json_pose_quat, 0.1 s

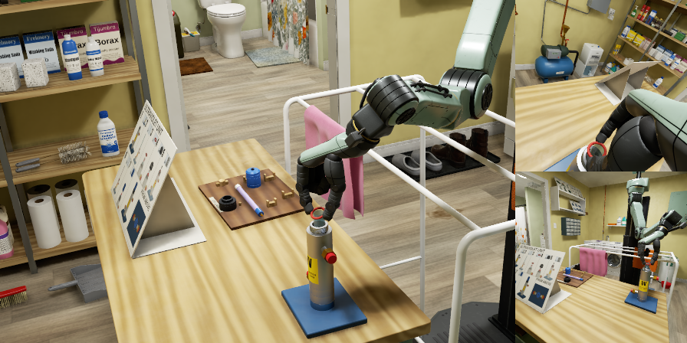R 688 243 240, 17 9 -98, 50 -87 1, 11, tips 20 34 149, 21 76 151, 8 53 88, -13 49 78. Camera 1108 1253 830, -26 -87 -42, -94 32 -8
{"arm": {"position": [0.688, 0.243, 0.240], "rotation": [0.021, -0.961, -0.259, -0.091], "gripper": 0.011, "thumb": [0.020, 0.034, 0.149], "index": [0.021, 0.076, 0.151], "middle": [0.008, 0.053, 0.088], "ring": [-0.013, 0.049, 0.078]}}

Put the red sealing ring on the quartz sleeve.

{"arm": {"position": [0.685, 0.241, 0.239], "rotation": [0.032, -0.955, -0.257, -0.142], "gripper": 0.010, "index": [0.021, 0.075, 0.150], "ring": [-0.014, 0.049, 0.078]}}
